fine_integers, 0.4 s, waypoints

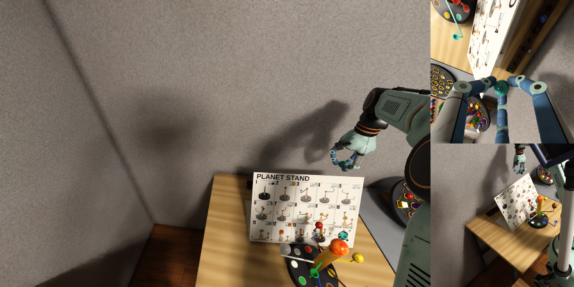R 542 -212 305, 1 -3 -100, 100 -7 2, 23, tips 0 -20 146, 16 9 147, -17 10 146. Base. Camera 58 221 733, 79 10 -61, 12 -99 0
54208,-21181,30487,22804,21194,-99,2311,0,-2039,14628,1622,934,14684,-1692,982,14608,0,0,0

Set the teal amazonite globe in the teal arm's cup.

43504,-21054,26950,24013,20212,-104,870,0,-1575,14450,1088,552,14459,-1226,730,14409,3,2,0
